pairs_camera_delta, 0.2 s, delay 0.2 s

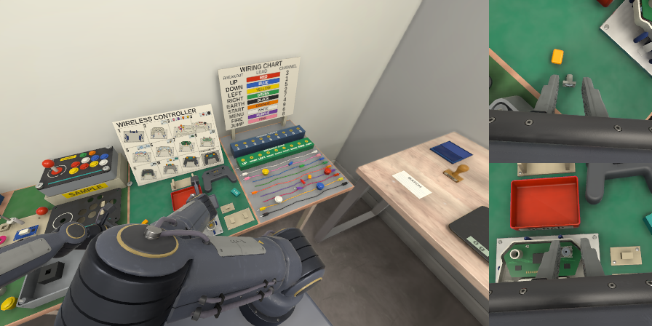R -169 161 713, -23 15 96, 91 -30 27, 26. L -407 253 684, 26 25 93, 87 37 -34, 30. Base. Camera 1528, 0 -66 -75

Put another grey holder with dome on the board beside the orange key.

R: position x=+39 y=-57 z=+43 rotation rx=-4.3 ry=-6.6 rz=-11.2 grip=+55 | L: position x=+1 y=+0 z=+0 rotation rx=+0.0 ry=-0.1 rz=+0.0 | base forward=+0 left=+0 turn_left=+0.0
